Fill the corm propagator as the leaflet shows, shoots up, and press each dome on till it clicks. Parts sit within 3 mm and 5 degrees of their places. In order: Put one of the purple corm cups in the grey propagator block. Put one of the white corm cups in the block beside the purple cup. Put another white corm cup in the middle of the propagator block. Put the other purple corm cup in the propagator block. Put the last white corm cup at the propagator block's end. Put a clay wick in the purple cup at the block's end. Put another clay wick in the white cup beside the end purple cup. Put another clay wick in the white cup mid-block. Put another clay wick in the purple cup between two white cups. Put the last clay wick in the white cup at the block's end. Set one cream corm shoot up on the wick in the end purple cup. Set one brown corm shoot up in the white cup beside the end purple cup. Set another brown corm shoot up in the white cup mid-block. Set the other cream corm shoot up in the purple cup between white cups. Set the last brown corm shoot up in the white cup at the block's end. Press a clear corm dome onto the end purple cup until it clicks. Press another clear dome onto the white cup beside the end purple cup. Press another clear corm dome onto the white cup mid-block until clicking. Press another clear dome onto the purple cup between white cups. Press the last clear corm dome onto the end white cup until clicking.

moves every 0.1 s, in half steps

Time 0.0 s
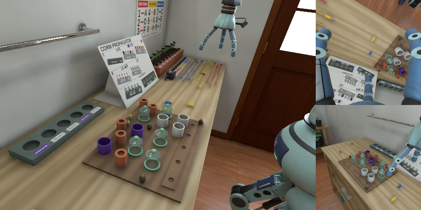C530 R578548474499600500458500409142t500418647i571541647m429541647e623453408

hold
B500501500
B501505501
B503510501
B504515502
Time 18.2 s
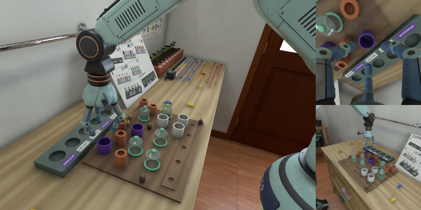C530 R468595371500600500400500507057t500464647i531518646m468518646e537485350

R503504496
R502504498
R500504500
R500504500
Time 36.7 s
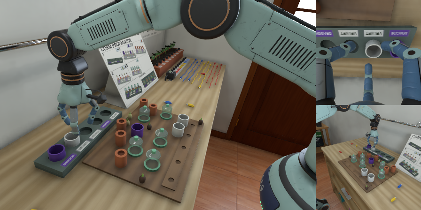C530 R451597377500600500424500435057t500464646i531518646m468519647e528503353

R602484532500506500500
R606494532500508500500
R608498533500508498500
R606498532500506498500
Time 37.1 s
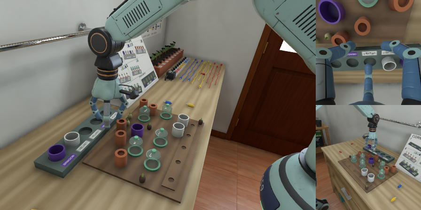C530 R473595384499600500421499439057t500464646i532518646m468519647e540484356

R606500532498506498500
R608500533498508498500
R608500533500508498500
R604498532500508498500
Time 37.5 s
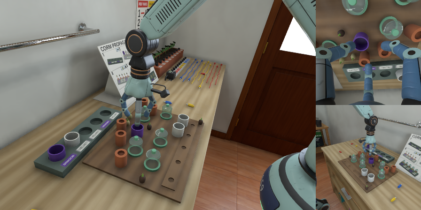C530 R496595391499600500417499444057t500464646i532518646m468519647e552473359

R608500533500508498500
R606500532500506498500
R604500532500506498500
R596504531500508498500
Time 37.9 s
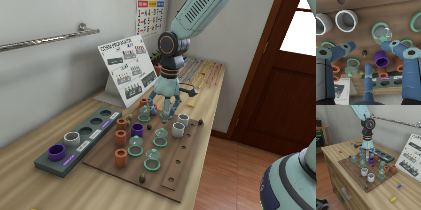C530 R520595398499600500415499448057t500464646i532518646m468519647e563466362

R585508527500508498500
R562512519
R539518512
R517516505
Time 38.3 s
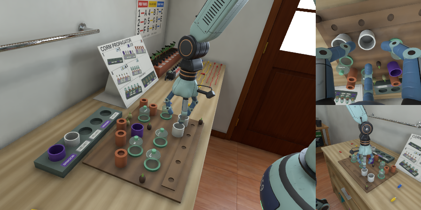C530 R534597402500600500413500451057t500464646i532518646m468519647e567464365

hold
hold
hold
R500512500
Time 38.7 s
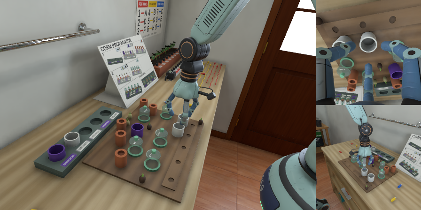C530 R534598402500600500413500451057t500464646i532518646m468519647e567464366

R498526500
R498538502
R500542500
R500540500
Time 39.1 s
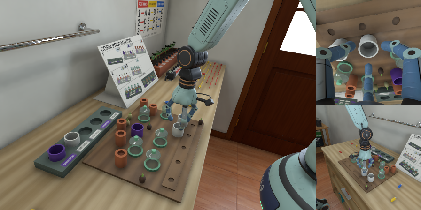C530 R534606402500600500413500451057t500464646i532518646m468519647e564469369

R500534500
R500524500
R500516500
R500510500
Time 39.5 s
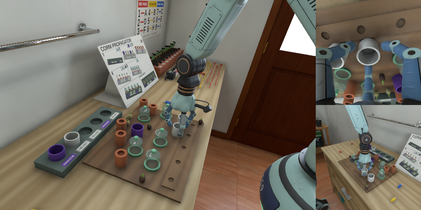C530 R534611402500600500413500451057t500464646i532518646m468519647e561472372

hold
hold
hold
Rt500505500i496498500m504497500
hold
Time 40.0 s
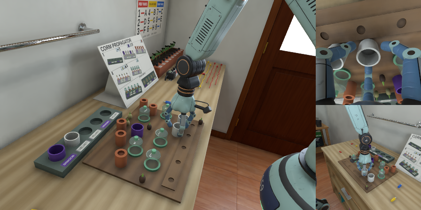C530 R534612402500600500413500451053t500466646i530517646m470517647e561473372

Ri496498500m504497500
Rt500505500i496498500m504498500
Ri496498500m504498500
Rt500504500i496498500m504498500
Rt500501500i500499500m501500500
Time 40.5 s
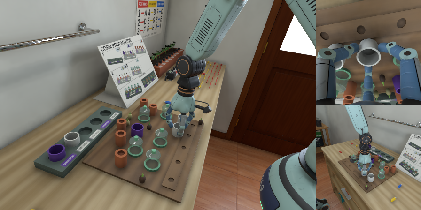C530 R534612402500600500413500451043t500471647i526515647m474515647e561472372

Rt500503499i496497498m505497498
Rt500507498i491495497m509495497
Rt500509497i488494496m511493496
R500490500
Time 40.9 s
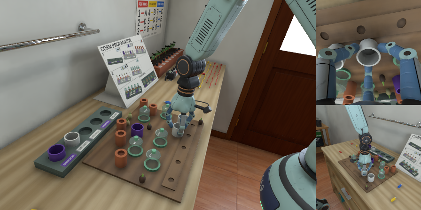C530 R534612402500600500413500451041t500472646i525514646m475514646e561473372

R500474500
R500454500i490494496m511494496
R500434500
R492430499
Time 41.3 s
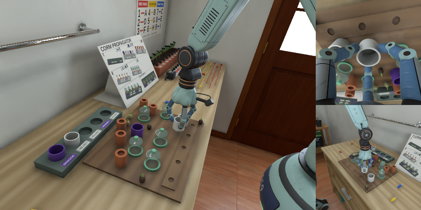C530 R534602402500600500413500451040t500472646i525514646m475514646e565467368

R476440496500498500500
R451456493498496500500
R423466490498494500500
R407480488500494500500
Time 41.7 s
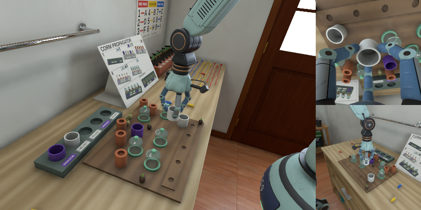C530 R524592401500600500414500449040t500472646i525514646m475514646e566464362

R401492487500494500500
R397498484500494500500
R397500486500494500500
R395500486500494502500
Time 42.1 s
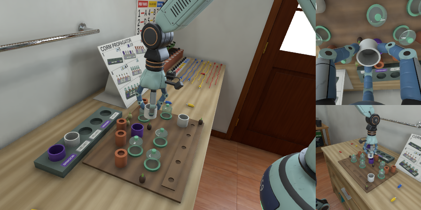C530 R502590398501600500417501445040t500472646i525514646m475514646e556471362

R397500484500492502500
R397500484500492502500
R399502487500494502500
R399502487500494502500
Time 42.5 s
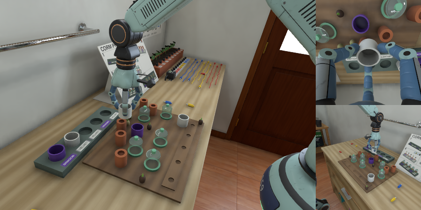C530 R480590395501600500420500440040t500472646i525514646m475514646e544481361

R397502484500494502500
R399504485502494502500
R403510485502494502500
R415518489500494502500
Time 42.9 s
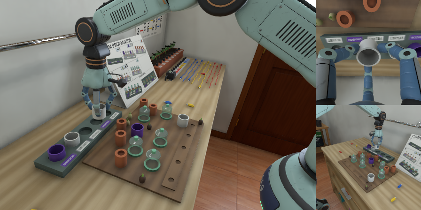C530 R458591391501600500423501437040t500472646i525514646m475514646e533498360

R432526492500494502500
R456528493500496502500
R478528497
R494522501
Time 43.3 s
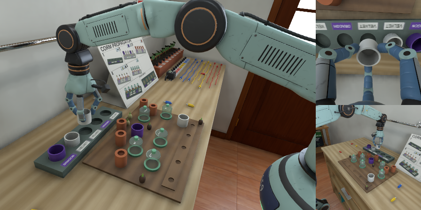C530 R448597390501600500424500434040t500472646i525514646m475514646e526514360

hold
hold
hold
R500510502
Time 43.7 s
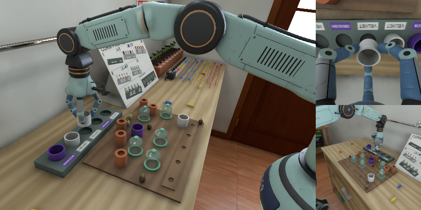C530 R448598390500600500424500435040t500472646i525514646m475514646e526515360

R499522504
R500530502
R500532500
R500528500
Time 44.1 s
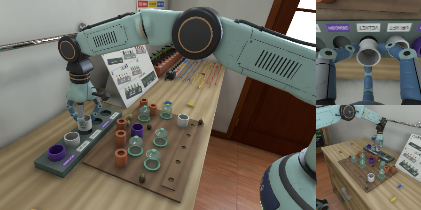C530 R448604391500600500424500435040t500472646i525514646m475514646e526518360

R502526500
R502524500
R500520500
R500518500
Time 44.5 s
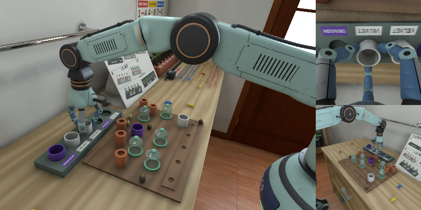C530 R448609391500600500424500435040t500472646i525514646m475514646e525521361

R500512500
hold
hold
Rt500506498i493496498m508496497
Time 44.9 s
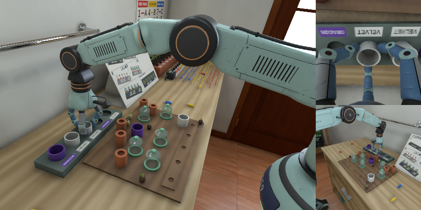C530 R448611391500600500424500435040t500472646i525514646m475514646e525522361

Rt500502499i498499499m503499499
Rt500499500i501500500m499500500
Rt500497500i502501500m497501500
Rt500495500i504502500m496502500
Rt500492500i506504500m494504500
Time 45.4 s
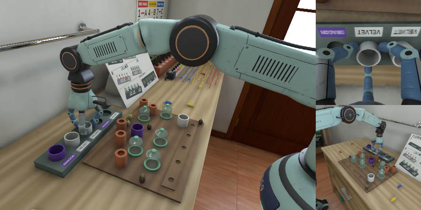C530 R448611391500600500424500435048t500468646i528516646m472516647e525522361

Rt500494500i504503500m496503500
Rt500497500
R500498500
R500488500
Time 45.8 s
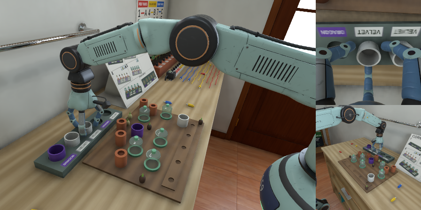C530 R448610391500600500424500435057t500463646i531518646m468518647e525522361

R500474500
R500458500
R504446501500498500500
R518450503
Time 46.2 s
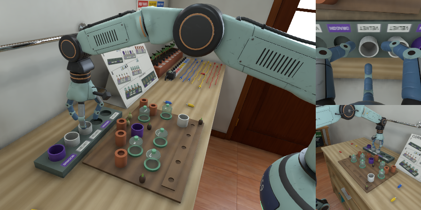C530 R449601391500600500425500434057t500463646i531518646m468518647e526516360

R536458503500494500500
R558468505500480500500
R574476507500468500500
R584486509500464498500
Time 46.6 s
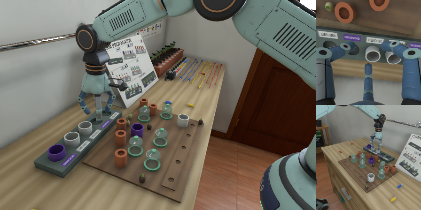C530 R462595392499600500437500423057t500463646i531518646m468518647e533498360

R588492509500462498500
R588496507498462498500
R586500507498462498500
R582502508500462500500
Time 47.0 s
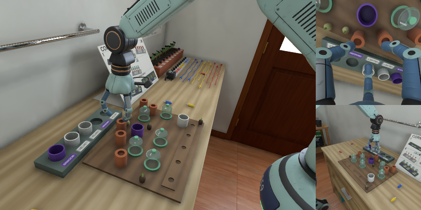C530 R481595394500600500462500408057t500463646i531518646m468518647e543483361

R576504507500464500500
R564506506500468498500
R550510505500474498500
R530514503
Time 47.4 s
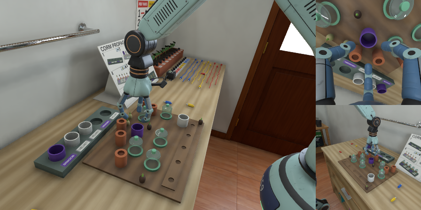C530 R494596395499600500482500402057t500463646i531518646m468518647e549476362

R516516500500496498500
R506510501
hold
hold
hold
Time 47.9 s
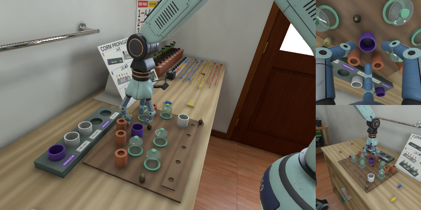C530 R495598395500600500483500401057t500463646i531518646m468518647e549477362

R498512500
R498526502
R498538502
R498542502
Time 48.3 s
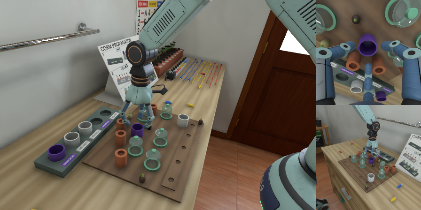C530 R494604395500600500483500402057t500463646i531518646m468518647e547480363

R500538500
R500532500
R500526500
R500518500
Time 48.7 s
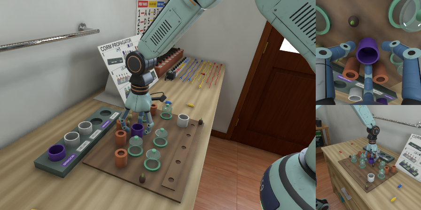C530 R494611395500600500483500402057t500463646i531518646m468518647e544484365

hold
hold
hold
Rt500505500i496497500m504497500
hold
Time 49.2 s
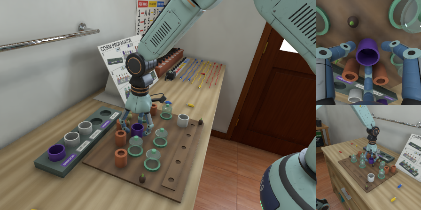C530 R494611395500600500483500402055t500465646i531518646m469518647e544485365

Rm504498500
Rt500504500i496498500m504498500
Rt500504500i496498500m504498500
Rt500504500i496498500m504498500
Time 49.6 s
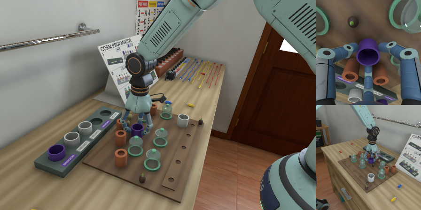C530 R494611395500600500483500402044t500470646i526515646m474515647e544484365

Rt500499500i496498500m501500500
Rt500503499i497498499m504498499
Rt500506498i493496497m508495497
Rt500510497i490494495m512493495
R500496500i490494496
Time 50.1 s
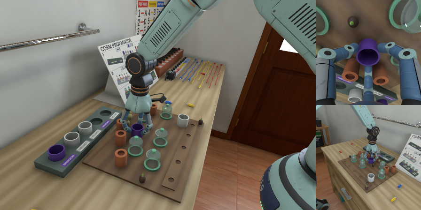C530 R494611395500600500483500402041t500471646i524514646m475514646e544484365

R500486500
R500472500
R500460502
R495456503
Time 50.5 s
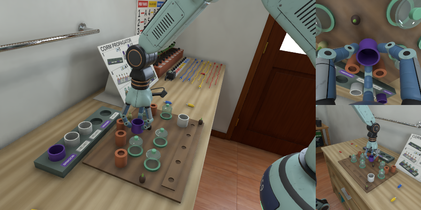C530 R494605395500600500483500402041t500471646i524514646m475514646e546481364

R487458504
R473462506500504500500
R456470510500514500500
R443478516500524500500
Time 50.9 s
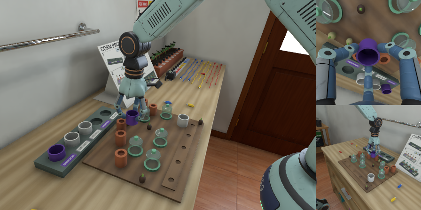C530 R487597397500600500476500403041t500471646i524514646m475514646e546480363

R435486518500530500500
R428492520500534500500
R428498520500536500500
R428500520500536502500
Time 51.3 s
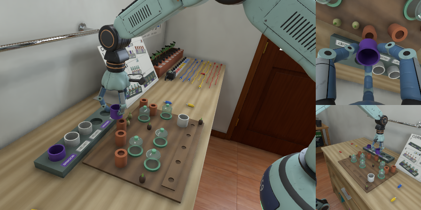C530 R472595401501600500452500412041t500471646i524514646m475514646e540490365

R431502518500536502500
R433504518500536502500
R439506515502534500500
R448508512502530500500
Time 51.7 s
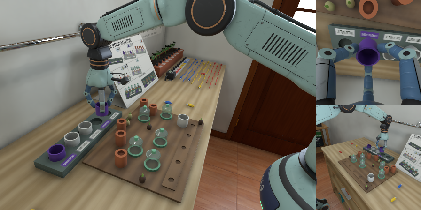C530 R458596405501600500431501428041t500471646i524514646m475514646e532506367

R460510510500522502500i490495496m510493496
R472512508500514502500
R487514506
R496512501
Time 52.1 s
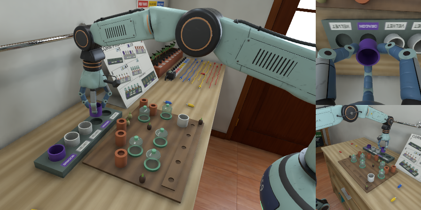C530 R453599406500600500425500434041t500471646i524514646m475514646e529518368

hold
hold
hold
R500514502
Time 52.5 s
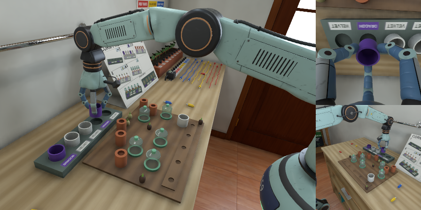C530 R453599406500600500425500434041t500471646i524514646m475514646e529519368

R500528500
R502534500
R500530500
R500530500
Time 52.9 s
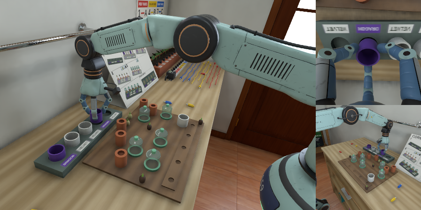C530 R453606406500600500425500434041t500471646i524514646m475514646e528522369

R500526500
R500520500
R500514500
R500508500
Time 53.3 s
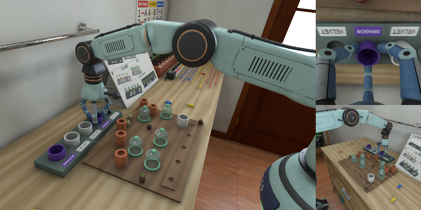C530 R453610406500600500425500434040t500471646i524514646m475514646e528525369

hold
hold
Rt500507498i493496498m508495497
Rt500502499i498499499m503498499
Rt500499500i501501500m499501500
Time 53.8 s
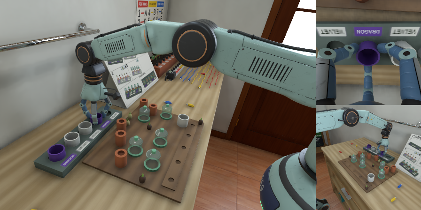C530 R453610406500600500425500434041t500471646i524514646m475514646e528525369

Rt500497500i503501500m497501500
Rt500495500i504502500m496502500
Rt500493500i506503500m494503500
Rt500495500m496503500
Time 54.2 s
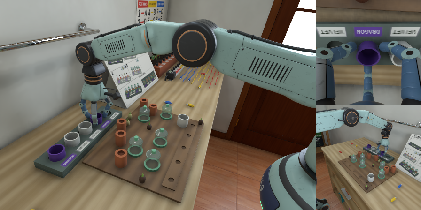C530 R453610406500600500425500434053t500465646i529517646m469517646e528525369

hold
R500498500
R500482500
R500464500
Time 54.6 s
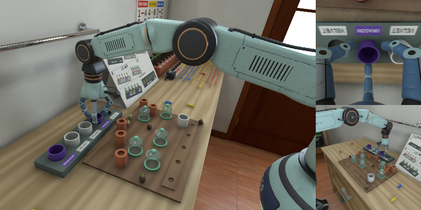C530 R453608406500600500425500434057t500463646i531518646m468518646e528524369

R508450501
R520444503
R545450509500498500500
R571462511500496500500
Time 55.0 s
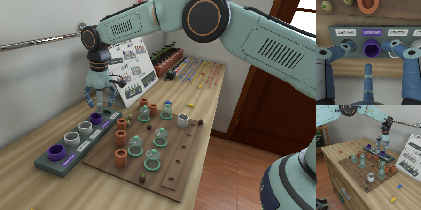C530 R460597408500600500425500433057t500463646i532518646m468518646e532510368

R593474514500494500500
R603486516500494500500
R605494516500492500500
R603498514500492500500
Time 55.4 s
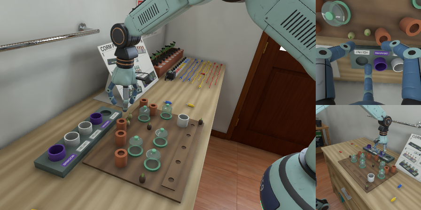C530 R482595411498600501429499430057t500463646i532518646m468518646e543489369

R605500514500492500500
R607500516500494500500
R605500516500494498500
R603500516500492498500
